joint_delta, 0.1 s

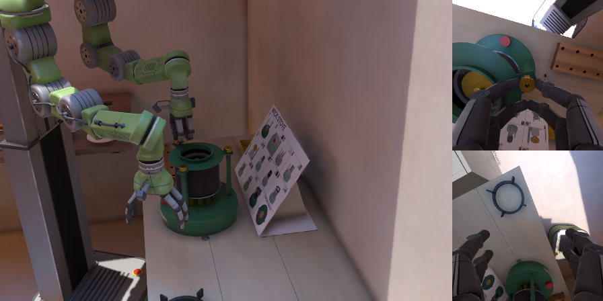R joints 31 24 58 22 132 131 -82, 550 -481 248, 0 0 -100, -100 -5 0, 119, tips 19 -67 146, 18 68 147, -18 67 147, -18 -68 147. L joints -31 -8 83 36 124 143 102, 465 -36 245, 0 0 -100, -61 80 0, 18, tips 19 16 146, 18 -18 146, -18 -5 142, -18 6 142. Torso joints 814. Base. Camera 1011 -1473 1034, -23 84 -48, 97 25 -2

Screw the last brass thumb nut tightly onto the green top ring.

R500499502500499501499501i500500500m500500500r500500501 L495514523444533462250485t500485494i500522491m500508495r500491496 B500500500
